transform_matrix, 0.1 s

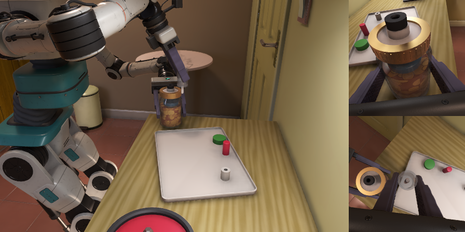R 492 -126 214, 41 14 -90, 33 -94 0, 33. L 456 -55 49, 8 -88 -47, -100 -9 0, 83. Camera 451 -967 481, 2 90 -44, 100 -2 -1
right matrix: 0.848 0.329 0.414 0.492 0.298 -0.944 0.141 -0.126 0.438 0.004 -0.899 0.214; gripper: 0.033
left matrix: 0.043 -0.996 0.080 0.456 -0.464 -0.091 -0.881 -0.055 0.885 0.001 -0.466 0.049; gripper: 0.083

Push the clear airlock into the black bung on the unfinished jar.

right matrix: 0.829 0.386 0.405 0.472 0.349 -0.922 0.166 -0.080 0.438 0.004 -0.899 0.226; gripper: 0.000
left matrix: 0.042 -0.996 0.079 0.456 -0.465 -0.089 -0.881 -0.055 0.884 0.000 -0.467 0.049; gripper: 0.082
